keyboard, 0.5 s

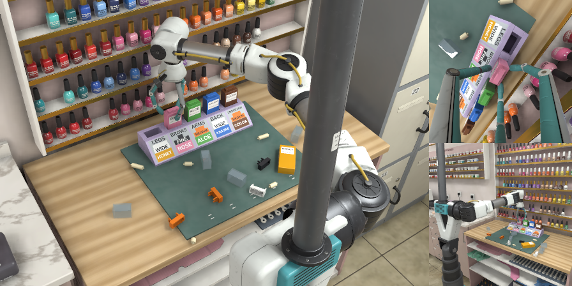R -97 1074 1293, -2 100 2, -53 -3 85, 49, tips 0 -31 199, 26 15 199, -27 16 199. Base. Camera 1192, 2 68 73, 100 -4 0

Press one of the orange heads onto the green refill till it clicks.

> d1 r63 s22 q1 x5 thumb 0 2 0 index -3 -2 0 middle 3 -2 0
